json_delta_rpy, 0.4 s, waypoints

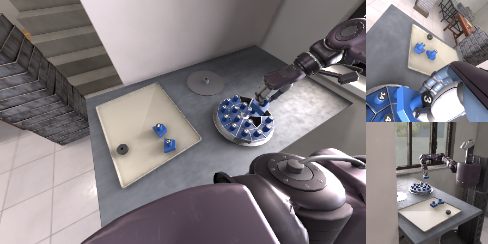R 288 -387 198, 0 0 -100, 25 97 0, 18, tips 13 22 105, 20 53 105, 5 53 106, -8 35 50, -18 34 45. Base. Head -20 57. Camera 114 -27 508, 51 -18 -84, -34 -94 0

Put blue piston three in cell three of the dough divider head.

{"arm": {"position": {"x": 1.0, "y": -57.3, "z": -79.1}, "rotation": {"roll": -0.4, "pitch": 0.1, "yaw": -0.8}, "grip": 0.05, "thumb": {"thumb_x": -1.0, "thumb_y": 7.0, "thumb_z": -2.0}, "index": {"index_x": -0.5, "index_y": -2.2, "index_z": -0.7}, "middle": {"middle_x": -0.1, "middle_y": -4.3, "middle_z": -1.5}, "ring": {"ring_x": 0.0, "ring_y": -0.2, "ring_z": 0.5}, "little": {"little_x": 0.3, "little_y": -0.5, "little_z": 0.4}}, "base": {"forward": 0.0, "left": 0.2, "turn_left": 0.0}}
